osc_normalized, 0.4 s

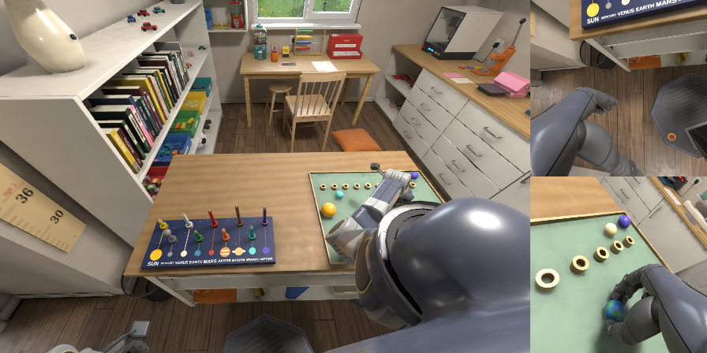R 303 -729 26, 0 0 -100, -4 -100 0, 27, tips 15 23 124, 24 65 126, 6 65 125, -10 40 66, -21 39 60. L 187 213 136, -52 -9 -85, -84 -14 53, 96, tips 15 12 123, 21 -106 124, 4 -106 125, -13 -107 122, -28 -104 102. Base. Head -26 48. Camera 102 -37 729, 60 -30 -74, -45 -90 0

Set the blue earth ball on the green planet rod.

[0.002, 0.000, 0.022, 0.000, 0.000, 0.000, 0.78, 0.006, 0.047, -0.005, 0.001, -0.030, -0.005, 0.000, 0.011, -0.002, 0.000, 0.000, -0.015, -0.002, 0.004, -0.016, 0.000, 0.000, 0.000, 0.000, 0.000, 0.000, -1.00, 0.000, 0.000, 0.000, 0.000, 0.000, 0.000, 0.000, 0.000, 0.000, 0.000, 0.000, 0.000, 0.000, 0.000, 0.000, 0.000, 0.000, 0.000, 0.000, 0.000]
